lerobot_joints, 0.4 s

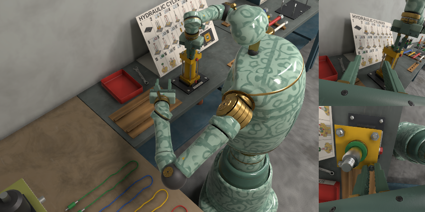R joints 88 48 -67 125 -138 136 -61, 391 -197 212, -1 0 -100, -100 7 0, 12. L joints 49 57 -60 128 -74 10 -49, 434 52 236, 35 -93 -3, -94 -35 0, 44. Torso joints 309. Base. Camera -29 1064 1271, 30 -61 -73, -92 -40 -4
{"right_j1.pos": 87.5, "right_j2.pos": 48.3, "right_j3.pos": -66.7, "right_j4.pos": 125.5, "right_j5.pos": -137.8, "right_j6.pos": 136.0, "right_j7.pos": -60.7, "right_grip.pos": 11, "left_j1.pos": 48.8, "left_j2.pos": 57.5, "left_j3.pos": -59.8, "left_j4.pos": 128.3, "left_j5.pos": -73.9, "left_j6.pos": 10.3, "left_j7.pos": -48.8, "left_grip.pos": 40, "t1.pos": 309.2, "forward.pos": 0.0, "left.pos": 0.0, "turn_left.pos": 0.0}

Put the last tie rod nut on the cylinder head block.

{"right_j1.pos": 86.6, "right_j2.pos": 48.5, "right_j3.pos": -66.2, "right_j4.pos": 124.8, "right_j5.pos": -138.3, "right_j6.pos": 135.9, "right_j7.pos": -9.4, "right_grip.pos": 0, "left_j1.pos": 48.8, "left_j2.pos": 57.4, "left_j3.pos": -59.8, "left_j4.pos": 128.2, "left_j5.pos": -73.9, "left_j6.pos": 10.4, "left_j7.pos": -48.9, "left_grip.pos": 40, "t1.pos": 309.3, "forward.pos": 0.1, "left.pos": 0.0, "turn_left.pos": 0.0}
